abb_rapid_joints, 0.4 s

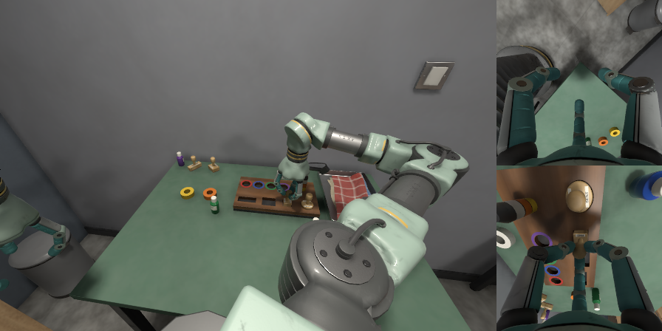R joints 94 118 -89 123 -130 113 68, 190 -577 82, 5 -6 -100, 19 98 -5, 16, tips 0 -16 146, 14 9 146, -13 8 146. L joints 106 1 -93 76 -124 118 39, 532 -41 183, 16 13 -98, 98 6 17, 67, tips 0 41 146, 36 -21 147, -36 -21 146. Torso joints 259. Base. Head -60 34. Camera 68 -80 533, 41 -71 -57, -87 -50 0
T_ROB_R: MoveAbsJ [94.1,117.8,-88.9,122.7,-129.8,112.9,68.3], vmax, fine, tool0;
T_ROB_R: g_MoveTo 15.7;
T_ROB_R: Set_thumb [0.0,-15.5,145.9];
T_ROB_R: Set_index [13.9,8.6,146.0];
T_ROB_R: Set_middle [-13.3,8.5,146.0];
T_ROB_L: MoveAbsJ [106.0,0.7,-93.4,75.9,-124.2,117.8,38.7], vmax, fine, tool0;
T_ROB_L: g_MoveTo 66.7;
T_ROB_L: Set_thumb [0.0,41.2,146.3];
T_ROB_L: Set_index [35.7,-20.7,146.9];
T_ROB_L: Set_middle [-36.0,-20.6,146.3];
Set_torso [259.2];
Set_base [0.0,0.0,0.0];
Set_head [-60.3,34.4];

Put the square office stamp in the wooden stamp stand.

T_ROB_R: MoveAbsJ [94.4,117.8,-90.3,122.7,-129.9,111.6,69.0], vmax, fine, tool0;
T_ROB_R: g_MoveTo 1.2;
T_ROB_R: Set_thumb [0.0,-7.4,142.3];
T_ROB_R: Set_index [2.5,2.8,140.3];
T_ROB_R: Set_middle [-2.8,2.7,140.3];
T_ROB_L: g_MoveTo 67.0;
T_ROB_L: Set_thumb [0.0,41.9,146.3];
T_ROB_L: Set_index [35.8,-20.9,146.8];
T_ROB_L: Set_middle [-36.1,-20.8,146.3];
